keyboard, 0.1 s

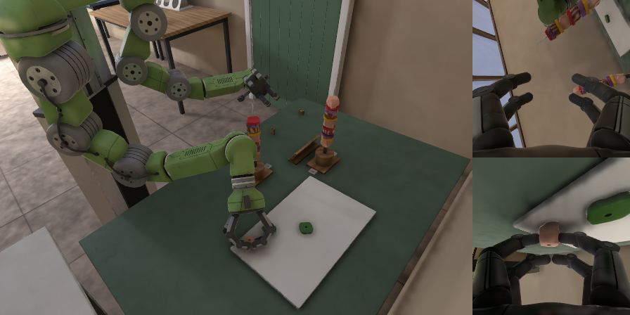R -9 638 400, 7 71 -70, 99 0 10, 22, tips 18 -22 130, 18 16 130, -18 8 128, -18 -9 128. L 59 456 877, 16 -28 -95, 60 79 -13, 60, tips 18 38 139, 18 -38 138, -18 -38 138, -18 38 139. Base. Camera 670, -5 65 76, 100 7 0

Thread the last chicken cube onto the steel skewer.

R> d1 r10 w2 x15 index 0 -1 0 L> x1
